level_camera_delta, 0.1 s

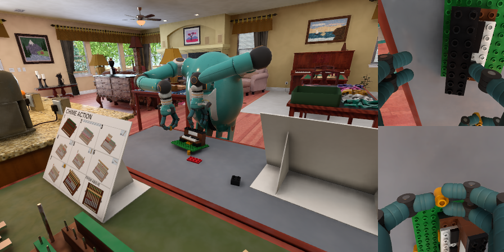R -115 363 994, 6 100 6, 65 -9 75, 6, tips 0 -14 130, 12 9 131, -12 9 130. L 35 331 961, -2 100 -1, -69 -2 -72, 66, tips 0 42 141, 12 -41 143, -12 -41 143. Base. Camera 436, -1 33 94, 100 4 0

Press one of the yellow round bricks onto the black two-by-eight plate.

R500500500500500500494t500505498i500495498m500493496 L500500500500500500501t500500500i500500500m500500500
